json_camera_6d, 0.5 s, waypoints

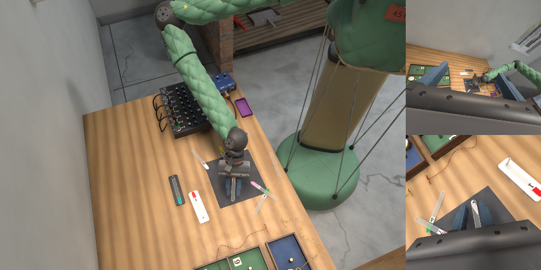R 113 213 1098, 0 94 34, -99 -4 12, 26. L 414 87 461, -90 6 43, 7 -96 28, 110. Camera 1896, -8 -55 -83
{"right": {"position": [0.113, 0.213, 1.098], "rotation": [-0.124, 0.341, -0.932, -0.992, -0.042, 0.116], "gripper": 0.026}, "left": {"position": [0.414, 0.087, 0.461], "rotation": [-0.426, -0.280, -0.860, 0.069, -0.958, 0.278], "gripper": 0.110}}

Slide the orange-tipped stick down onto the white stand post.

{"right": {"position": [0.113, 0.232, 1.105], "rotation": [-0.124, 0.341, -0.932, -0.992, -0.042, 0.116], "gripper": 0.020}, "left": {"position": [0.414, 0.088, 0.461], "rotation": [-0.425, -0.281, -0.861, 0.069, -0.958, 0.278], "gripper": 0.110}}
